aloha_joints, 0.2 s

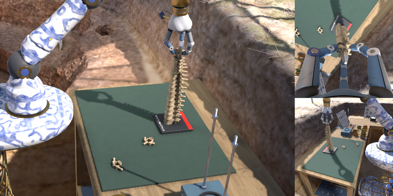R joints -1 37 1 56 0 82 -1, 638 13 353, 9 1 -100, 100 4 9, 37, tips 0 -26 146, 24 14 146, -23 13 146. Torso joints 575. Base. Camera 48 -1508 1110, 25 82 -52, 96 -26 6
[-0.009, 0.641, 0.018, 0.980, -0.002, 1.431, -0.014, 0.26, 0.000, -0.026, 0.146, 0.024, 0.014, 0.146, -0.023, 0.013, 0.146, 0.575, 0.000, 0.000, 0.000]

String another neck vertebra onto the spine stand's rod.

[-0.008, 0.634, 0.019, 1.034, -0.002, 1.385, -0.015, 0.16, 0.000, -0.015, 0.142, 0.010, 0.006, 0.140, -0.010, 0.005, 0.140, 0.575, 0.000, 0.000, 0.000]
